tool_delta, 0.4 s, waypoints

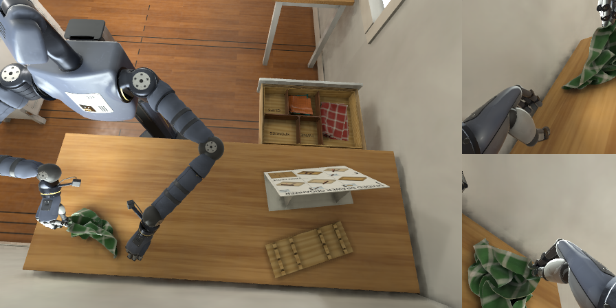R -664 915 -5, -2 91 -42, -4 -42 -90, 0, tips 15 42 126, 21 53 126, 3 48 126, -12 47 122, -28 49 109. L -360 941 -85, -14 98 -16, 58 21 79, 44, tips 15 -17 124, 21 -76 125, 4 -76 125, -13 -77 121, -27 -79 109. Base. Camera 1202, 1 95 30, 100 -1 0

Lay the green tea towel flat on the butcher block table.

R500500500t501522492i499488496m501494497r500500500l500500500 L556457547547510522499t500500500i500500500m500500500r500500500l500500500 B500500500
